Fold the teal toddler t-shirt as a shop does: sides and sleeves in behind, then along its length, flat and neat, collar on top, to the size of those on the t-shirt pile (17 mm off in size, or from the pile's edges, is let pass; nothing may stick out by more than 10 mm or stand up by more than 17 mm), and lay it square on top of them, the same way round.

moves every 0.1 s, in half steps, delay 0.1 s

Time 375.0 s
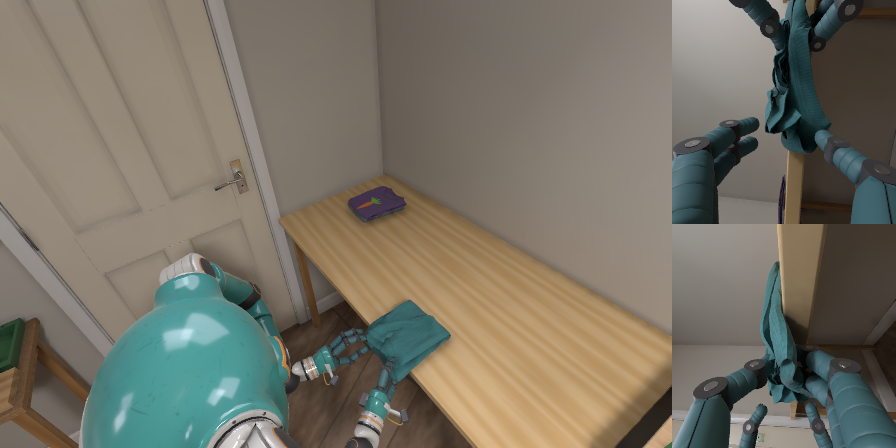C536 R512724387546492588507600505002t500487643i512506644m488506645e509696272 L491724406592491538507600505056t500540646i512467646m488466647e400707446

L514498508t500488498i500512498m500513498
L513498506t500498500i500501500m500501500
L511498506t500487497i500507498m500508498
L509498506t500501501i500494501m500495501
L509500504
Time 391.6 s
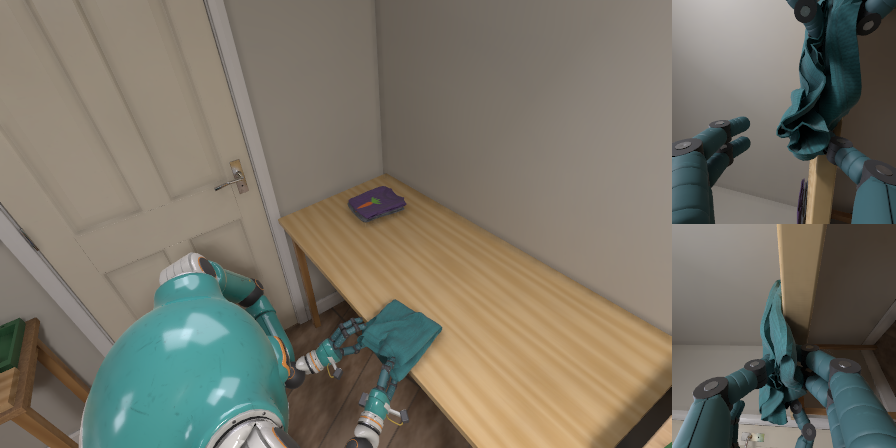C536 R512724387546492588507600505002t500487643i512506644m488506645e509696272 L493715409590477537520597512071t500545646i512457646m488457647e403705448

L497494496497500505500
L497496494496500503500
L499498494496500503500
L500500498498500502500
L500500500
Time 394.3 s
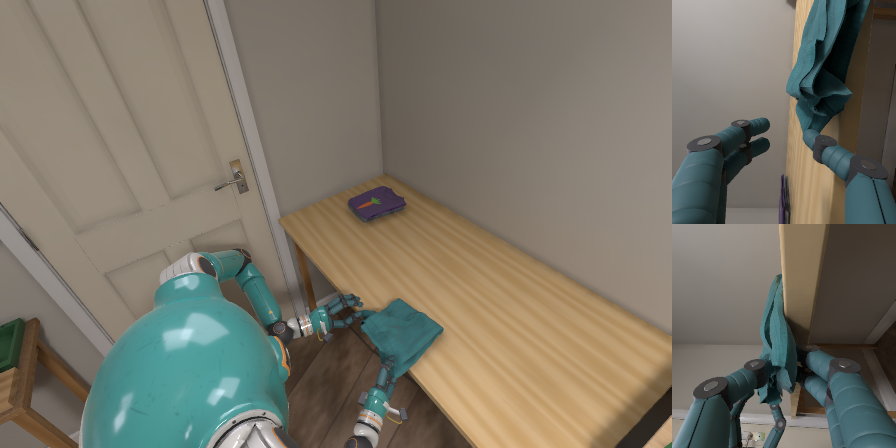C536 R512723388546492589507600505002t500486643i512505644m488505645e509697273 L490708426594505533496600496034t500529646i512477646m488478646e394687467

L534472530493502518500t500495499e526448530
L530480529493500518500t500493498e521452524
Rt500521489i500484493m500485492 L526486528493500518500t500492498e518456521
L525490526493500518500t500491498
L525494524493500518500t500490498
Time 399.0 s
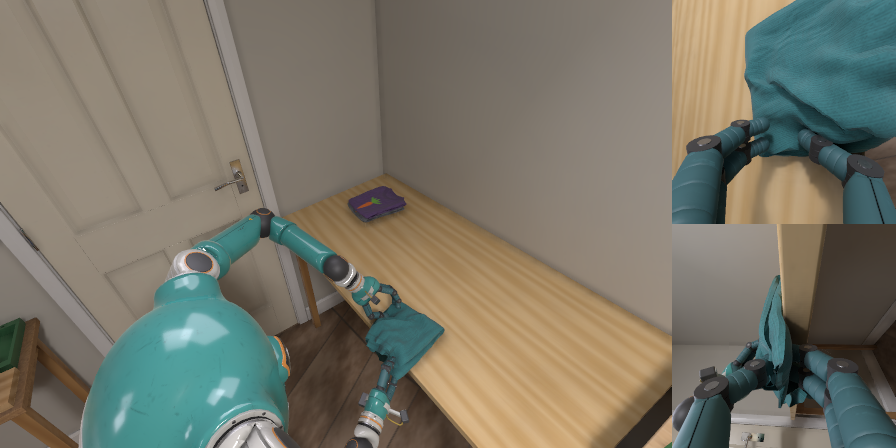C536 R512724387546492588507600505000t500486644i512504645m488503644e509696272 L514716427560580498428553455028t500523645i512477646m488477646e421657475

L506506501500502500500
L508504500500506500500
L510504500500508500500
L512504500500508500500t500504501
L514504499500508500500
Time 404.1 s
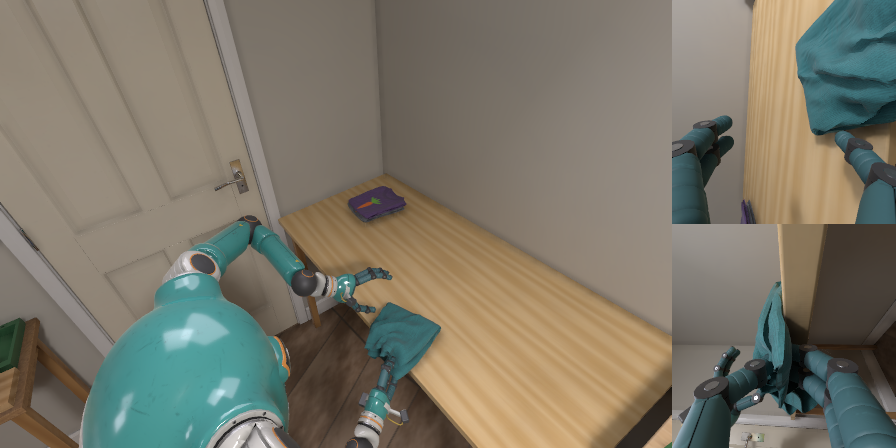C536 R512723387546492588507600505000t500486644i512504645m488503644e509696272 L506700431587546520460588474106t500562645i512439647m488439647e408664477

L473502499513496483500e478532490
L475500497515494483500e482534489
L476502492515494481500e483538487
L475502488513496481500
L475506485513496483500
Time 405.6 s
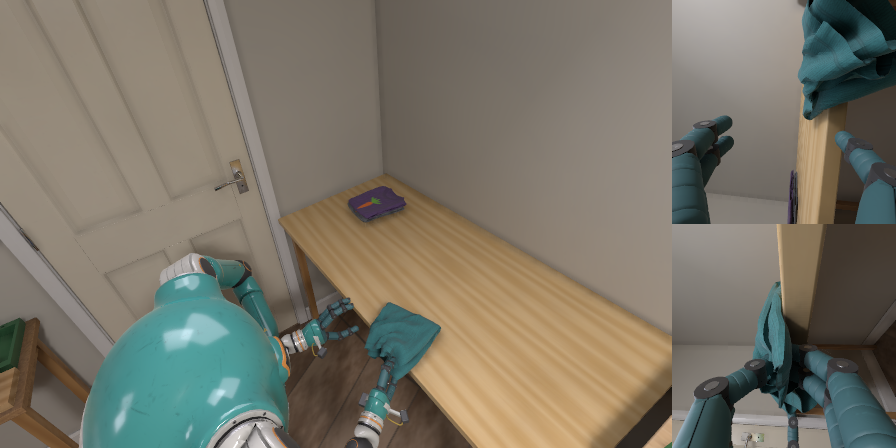C536 R512724387546492588507600505000t500486644i512504645m488503644e509697272 L484712418593491536508600505106t500562645i512439647m488439647e393695460

L494524481505500493500
L498524478505500493500
L499524476503498493500
L502522477503498493500
L504522477503500495500
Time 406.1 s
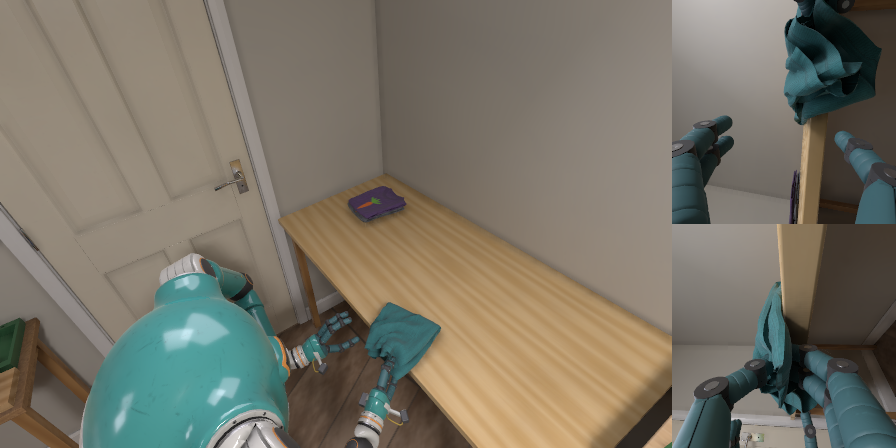C536 R512724387546492588507600505000t500486644i512504645m488503644e509697272 L483718412591483537515598509106t500562645i512439647m488439647e394702453

L506522478503500495500
L506520478503500495500e516514477
L506518480503500495500e516512479
L507516482503500495500e514514479
L507516482
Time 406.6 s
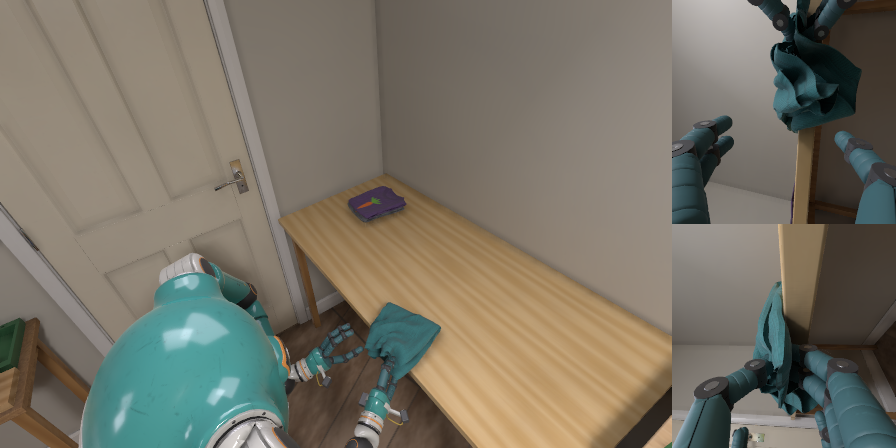C536 R512724387546492588507600505000t500486644i512504645m488503644e509696272 L485724406590477536520597513106t500562645i512439647m488439647e398708445

L508514486502500498500
L508510488502500498500
L505506493502500498500
hold
hold
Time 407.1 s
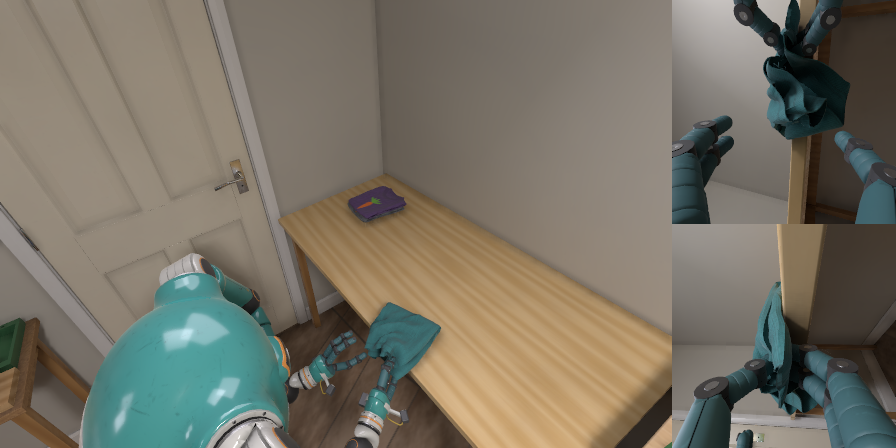C536 R512724387546492588507600505000t500486644i512504645m488503644e509697272 L486726403590474536522597514106t500562645i512439647m488439647e399710442

hold
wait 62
L495498507
L492496512498500502500
L491494516
L489492518498500502500
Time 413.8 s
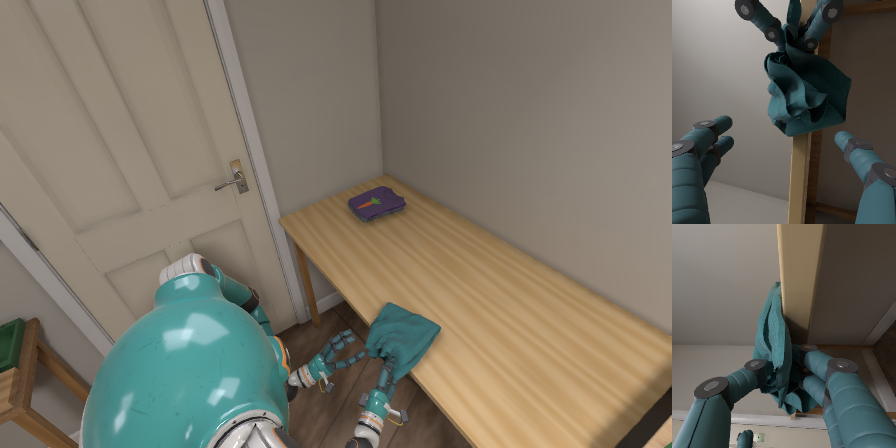C536 R512724387546492588507600505000t500486644i512504645m488503644e509696272 L485726405590475536521597513106t500562645i512439647m488439647e398709443

L488490521
L488486521498502502500
L488486521
L488484521498500502500
L490482520499500504500
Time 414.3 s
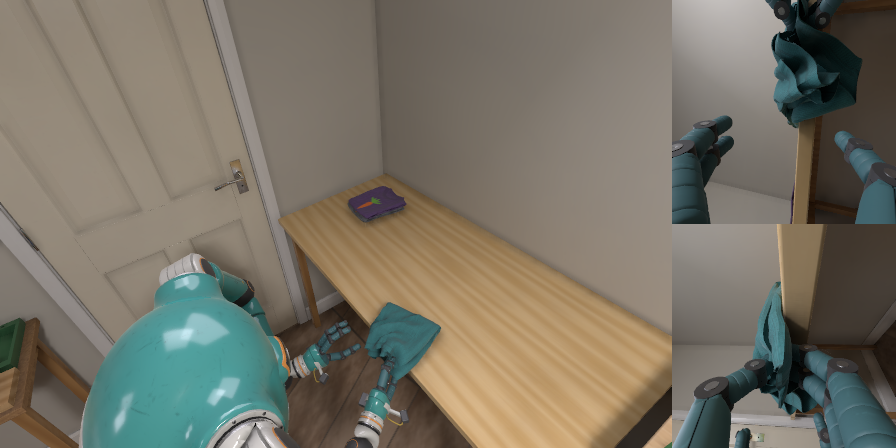C536 R512724387546492588507600505000t500486644i512504645m488503644e509696272 L482723410591478536519597512106t500562645i512439647m488439647e394705449

L492480520497502505500e493476528
L496476519495502507500e496474529
L498470519496500509500e493474528
L502464522494500509500
L509462525494502511500
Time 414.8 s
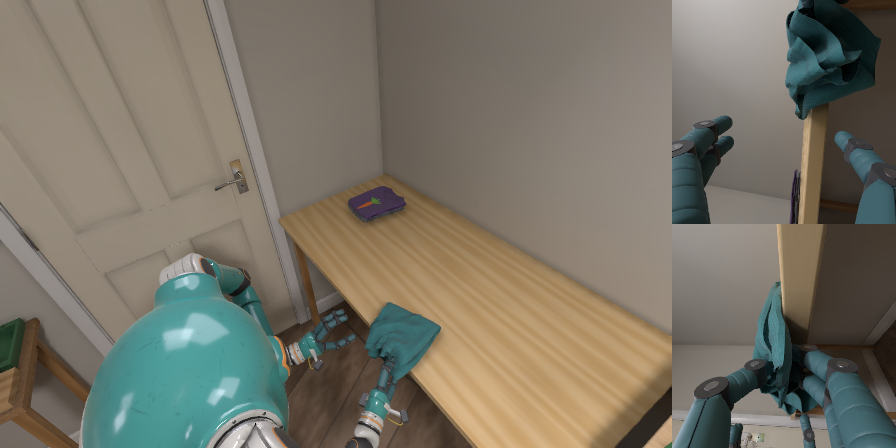C536 R512724387546492588507600505000t500486644i512504645m488503644e509696272 L480716416592484536513599508106t500562645i512439647m488439647e392699456

L513462524494502511500
L515462524492500512500
L519464523492500512500
L522468520492502512500e516466528
L526470519491502514500e521462526
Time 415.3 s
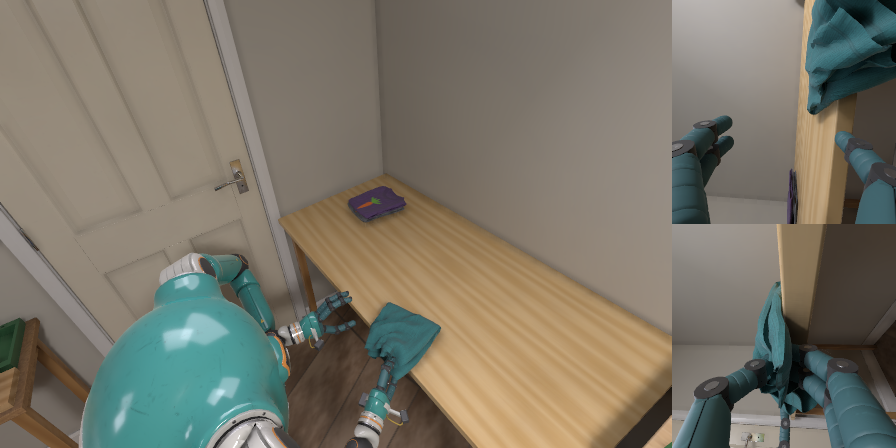C536 R512724387546492588507600505000t500486644i512504645m488503644e509696272 L484707422594497535502600501106t500562645i512439647m488439647e391690464

L532472520489502516500
L537474523489502518500
L539478525489504518500
L541478525489504518500
L541480525487502519500e529448525
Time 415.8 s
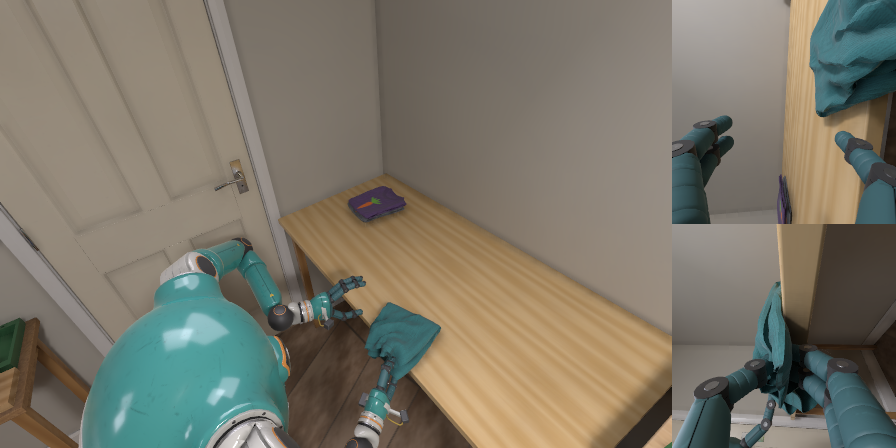C536 R512724387546492588507600505000t500486644i512504645m488503644e509696272 L493700428594515532487599492106t500562645i512439647m488439647e397679471

L539486523487502519500e527448523
L534490520487504519500e522452518
L532494516487504519500e521458512
L531498512487502519500e522466508
L532500506487502519500e527470505
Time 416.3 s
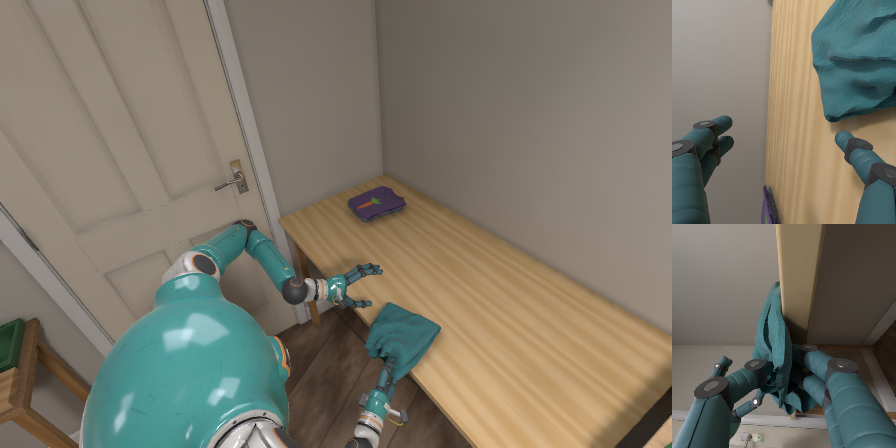C536 R512724387546492588507600505000t500486644i512504645m488503644e509697272 L503696434590535526470593481106t500562645i512439647m488439647e404666477

L533502500487502517500e531476502
L532504496489502516500e533480500
L529504494489502516500
L527504495489502516500
L523506493489502516500
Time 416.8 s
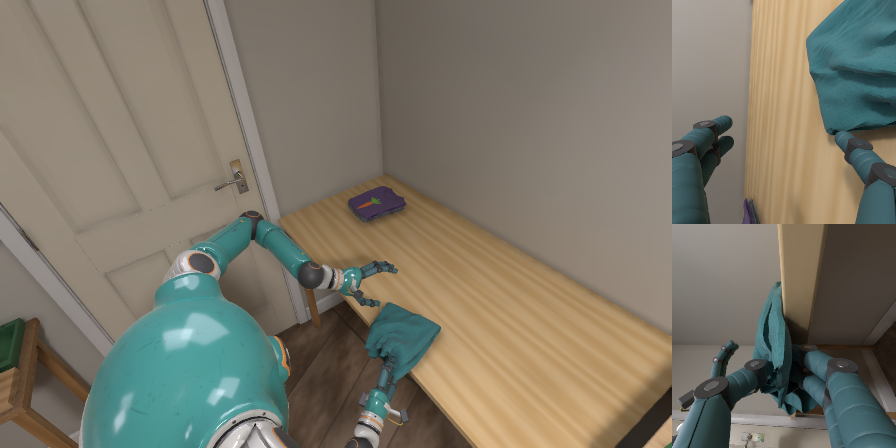C536 R512724387546492588507600505000t500486644i512504645m488503644e509696272 L512698434583553519453583470106t500562645i512439647m488439647e413658477

L521506492489502516500
L517508493491500514500
L515510493490500512500
L513512493490502512500
L509514494492502512500
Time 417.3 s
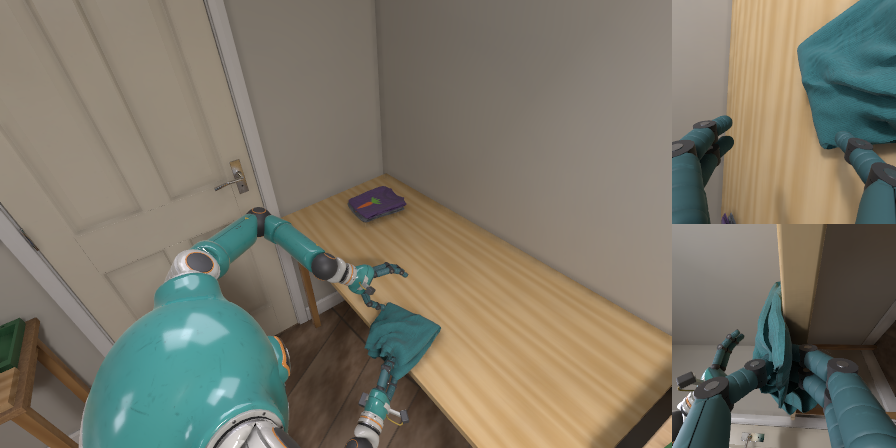C536 R512724387546492588507600505000t500486644i512504645m488503644e509696272 L517700432576564513443574463106t500562645i512439647m488439647e419656476

L507516495494502511500
L504518497495500507500
L502516498496500503500
L500518498
L500516500
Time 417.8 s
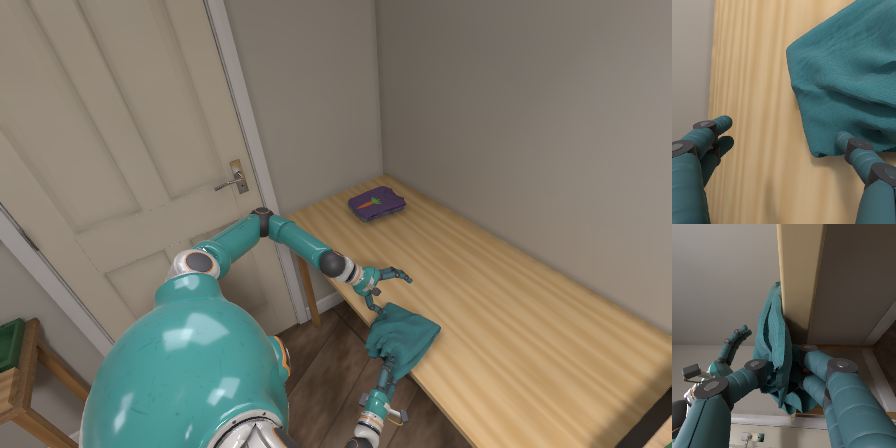C536 R512724387546492588507600505000t500486644i512504645m488503644e509696272 L518704430570571508437567460106t500562645i512439647m488439647e421657475

L500510500
hold
hold
hold
L500506502e502496500
L500512502
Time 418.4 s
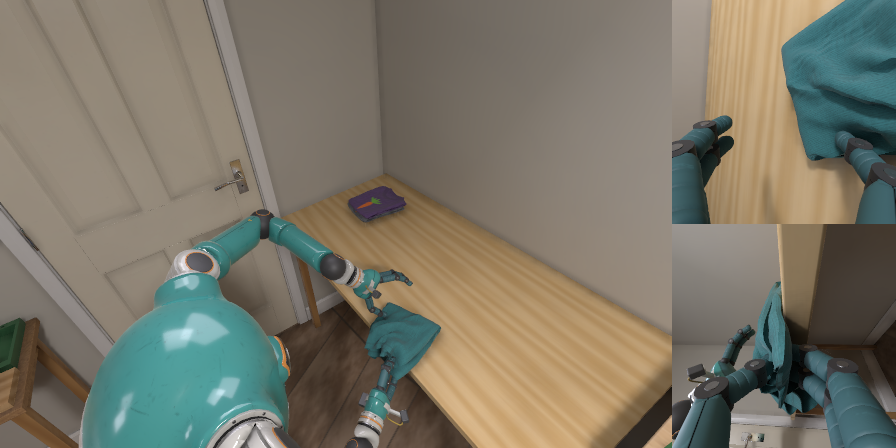C536 R512724387546492588507600505000t500486644i512504645m488503644e509696272 L518706430570571508437567460106t500562645i512439647m488439647e421658475

L500514500
L500514498
L504510499500502500500
L506506501500504500500
L510504500500506500500
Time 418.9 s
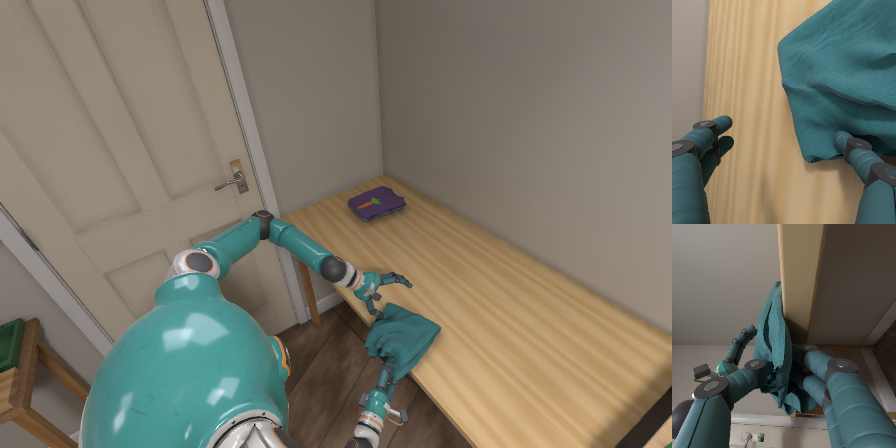C536 R512724387546492588507600505000t500486644i512504645m488503644e509696272 L518709430570571507437567460105t500561645i512439647m488439647e421659475

L512504500502508500500
L516504499502510500500
L518504497500510500500t500503501
L518506497500512500500
L518504497502512498500t500503500
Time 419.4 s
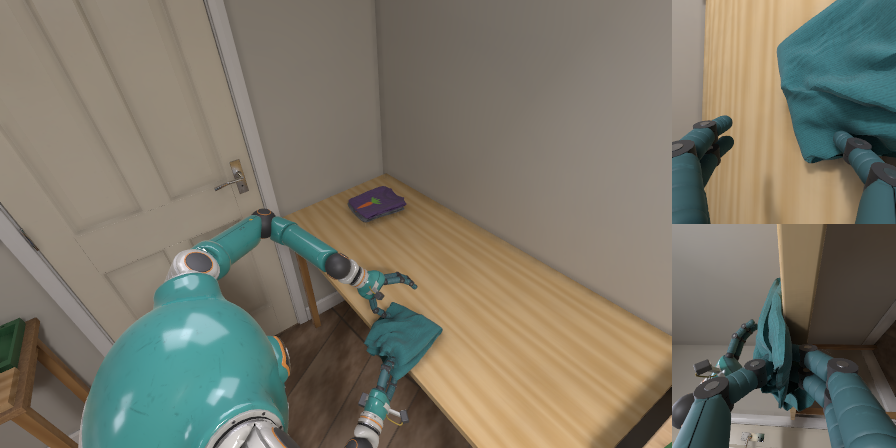C536 R512724387546492588507600505000t500486644i512504645m488503644e509696272 L522709430570571502434566465104t500561645i512439647m488439647e422657475

L518506497502512498500
L518508497500512500500t500503499
L518506497500512500500
L517506495502510498500t500504499
L517506495502510498500
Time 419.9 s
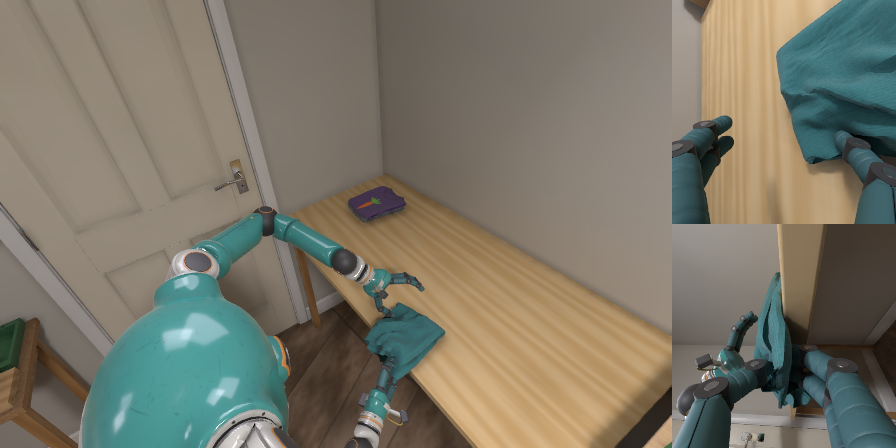C536 R512724387546492588507600505000t500486644i512504645m488503644e509696272 L526709428570571494430566473105t500562646i512439647m488439647e425655475

L515506495500510498500
L516506497500510498500
L513506495500508498500
L511506496502506498500
L507506497502506498500
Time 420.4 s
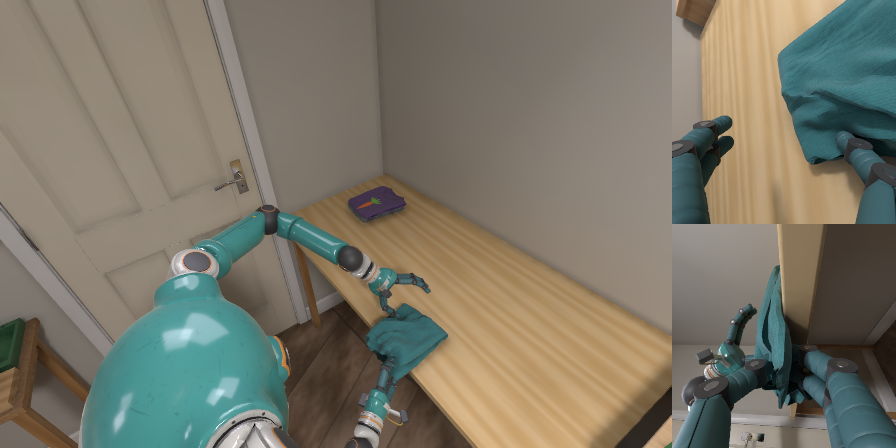C536 R512724387546492588507600505000t500486644i512504645m488503644e509696272 L530709427569571487428566479107t500563645i512439647m488439647e427654474

L506508499t500502500
L504508501500500500500
hold
Lt500502500
L500506500
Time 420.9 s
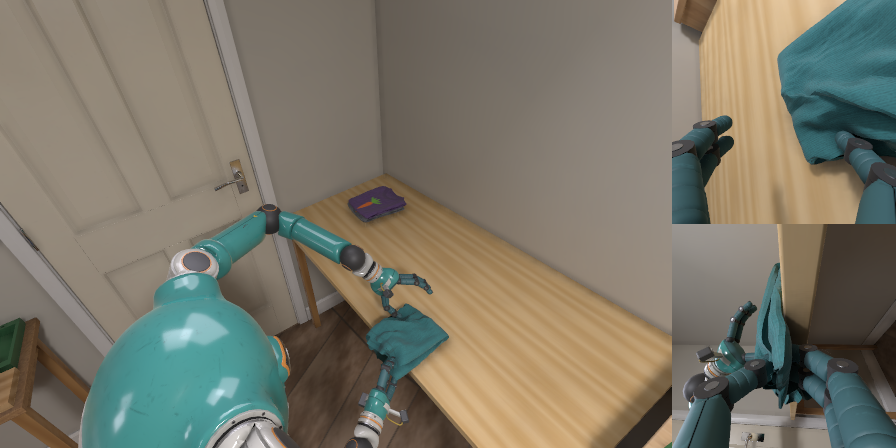C536 R512724387546492588507600505000t500486644i512504645m488503644e509696272 L531709426569571486427566481106t500562645i512439647m488439647e428653474

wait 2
L503506504t500502500
L505506505
L507506507t500501500
L510508508
L510508510
L510506510
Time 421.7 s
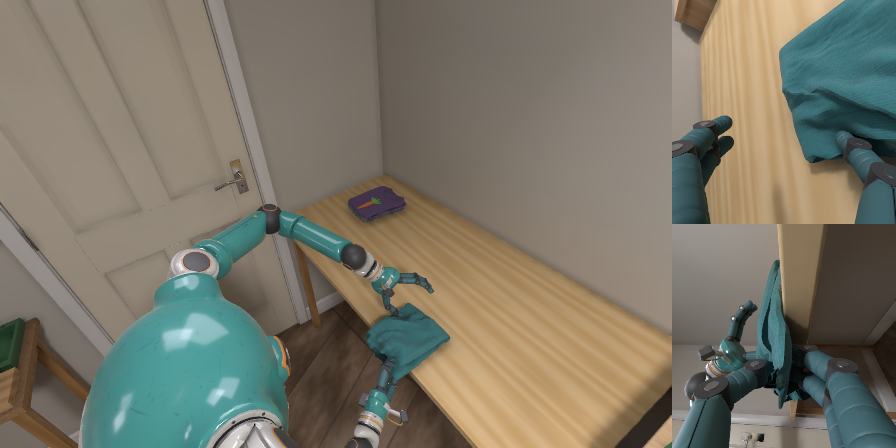C536 R512724387546492588507600505000t500486644i512504645m488503644e509696272 L532709428569571485427566481106t500562646i512439647m488439647e428653473

L510506510
L511506512e504496499
L511506512
L511506512
L508506511
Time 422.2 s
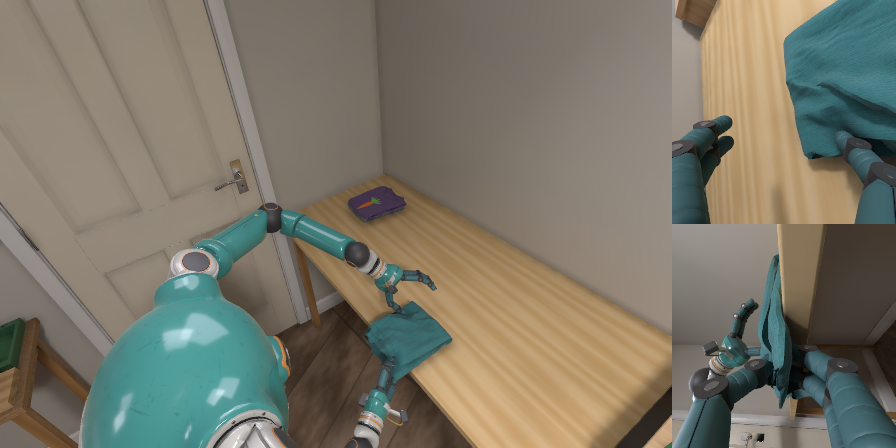C536 R512724387546492588507600505000t500486644i512504645m488503644e509696272 L535709430569571485428566481106t500562646i512439647m488439647e430652473

L508506511
L506506509
L505506507
Lt500502499
hold
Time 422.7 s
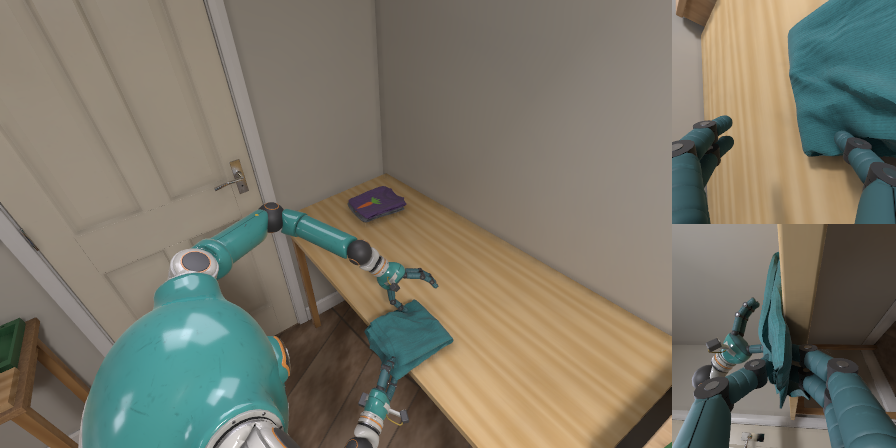C536 R512724387546492588507600505000t500486644i512504645m488503644e509696272 L536709432569571485428566481106t500562646i512439647m488439647e430651473

hold
hold
hold
Lt500502500
hold
hold
hold
hold
Lt500502500
hold
hold
hold
Lt500502500
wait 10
L498506500
L496506499
L496506499t500502500
L496504499
